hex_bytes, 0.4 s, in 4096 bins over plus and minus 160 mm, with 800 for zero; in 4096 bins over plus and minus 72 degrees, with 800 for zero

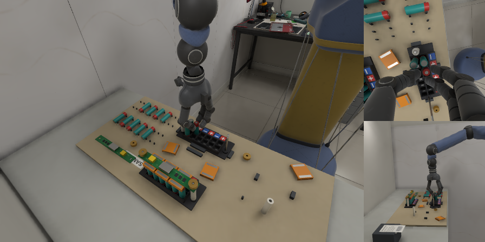R 30 442 468, 5 100 5, 78 -7 62, 14, tips 0 -19 176, 15 23 178, -15 12 176. Base. Camera 529, -3 67 74, 100 5 0

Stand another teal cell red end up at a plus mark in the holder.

80180E706800800800E498008008008007E980180080D802800800800
